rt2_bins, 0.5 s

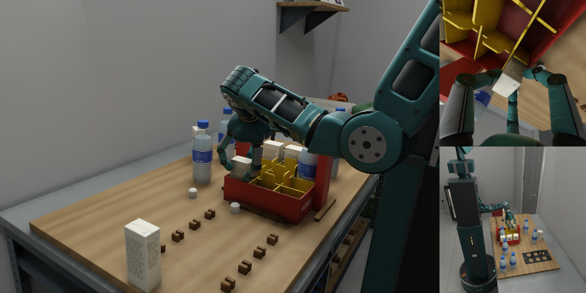R -53 -427 119, -14 -23 -96, 99 4 -15, 41, tips 0 -29 152, 25 15 152, -24 14 152. Base. Camera 595 -11 434, -76 -57 -32, -61 79 3

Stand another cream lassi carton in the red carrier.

0 128 128 128 128 128 128 171 128 104 138 154 146 143 104 144 143 128 128 128
